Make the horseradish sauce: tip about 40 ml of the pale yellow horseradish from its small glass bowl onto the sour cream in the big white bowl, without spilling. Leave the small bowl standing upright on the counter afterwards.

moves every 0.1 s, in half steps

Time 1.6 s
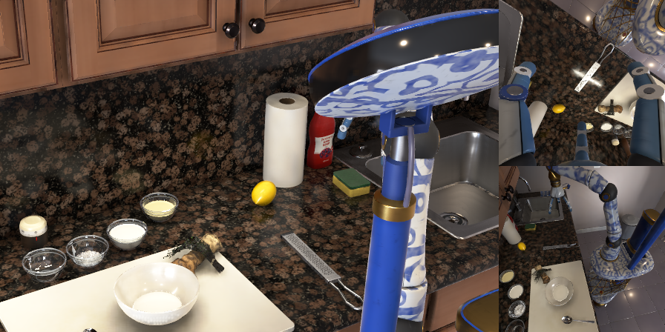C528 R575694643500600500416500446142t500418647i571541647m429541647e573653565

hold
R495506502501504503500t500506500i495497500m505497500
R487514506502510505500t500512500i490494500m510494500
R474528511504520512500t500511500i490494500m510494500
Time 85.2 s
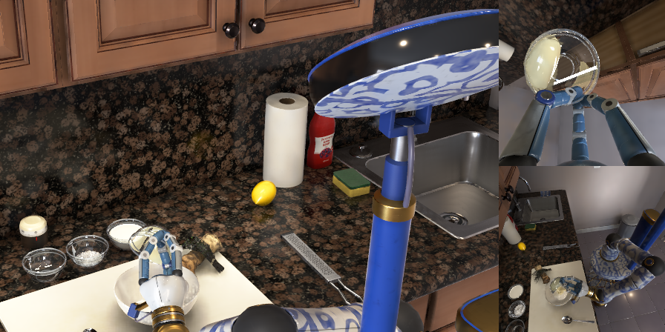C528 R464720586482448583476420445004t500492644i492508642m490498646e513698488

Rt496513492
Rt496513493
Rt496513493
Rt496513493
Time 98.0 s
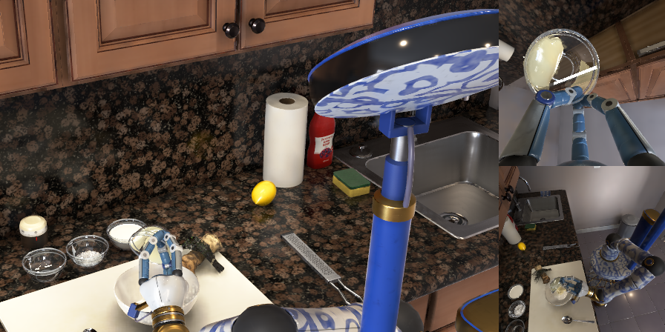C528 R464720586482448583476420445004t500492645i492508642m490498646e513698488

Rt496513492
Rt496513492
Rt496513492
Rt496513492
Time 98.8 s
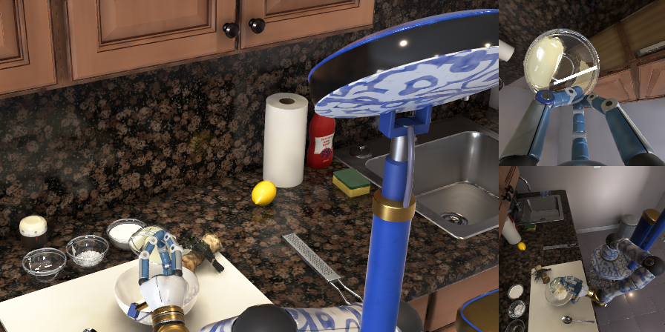C528 R464720586482448583476420445004t500492645i492508642m490498646e513698488

Rt496513492
Rt496513492
Rt496513492
Rt496513493
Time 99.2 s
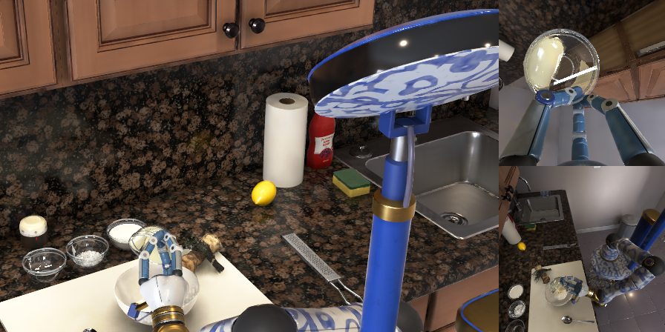C528 R464720586482448583476420445004t500492644i492508642m490498646e513698488

Rt496513493
Rt496513493
Rt496513492
Rt496513492
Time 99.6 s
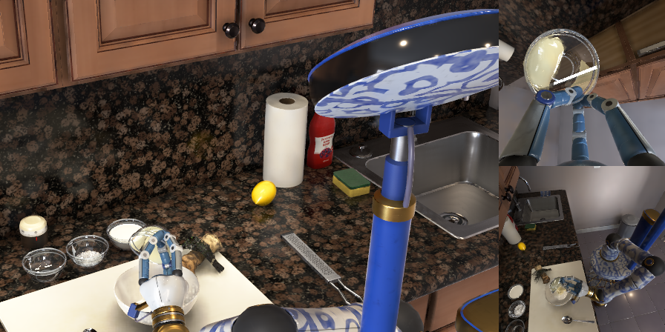C528 R464720586482448583476420445004t500492644i492508642m490498646e513698488

Rt496513492
Rt496513492
Rt496513493
Rt496513493
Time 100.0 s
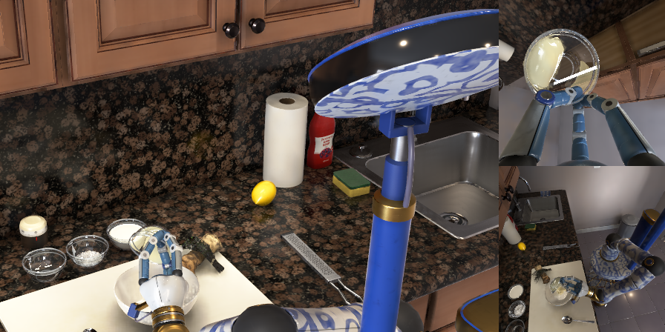C528 R464720586482448583476420445004t500492644i492508642m490498646e513698488

Rt496513493
Rt496513492
Rt496513492
Rt496513492
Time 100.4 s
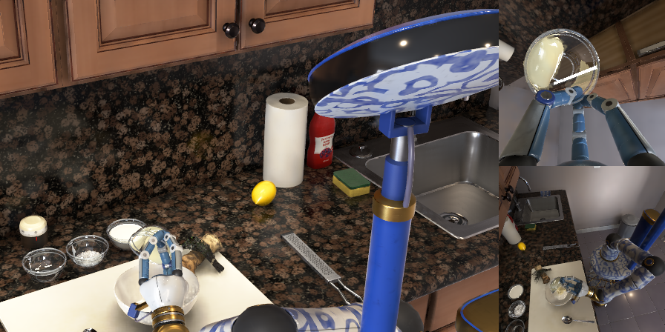C528 R464720586482448583476420445004t500492644i492508642m490498646e513698488

Rt496513492
Rt496513493
Rt496513493
Rt496513492
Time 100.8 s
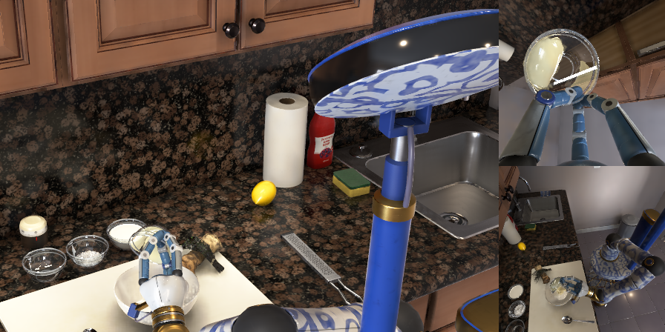C528 R464720586482448583476420445004t500492645i492508642m490498646e513698488

Rt496513492
Rt496513492
Rt496513492
Rt496513493
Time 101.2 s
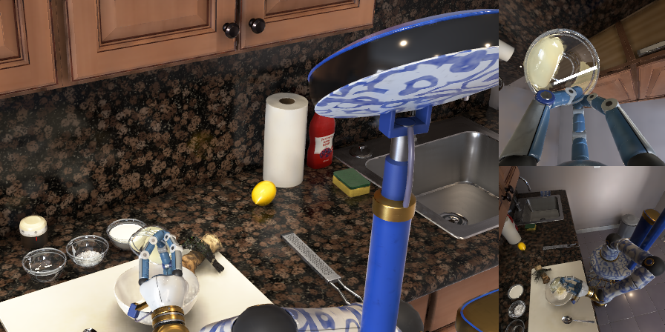C528 R464720586482448583476420445004t500492644i492508642m490498646e513698488

Rt496513493
Rt496513493
Rt496513492
Rt496513492
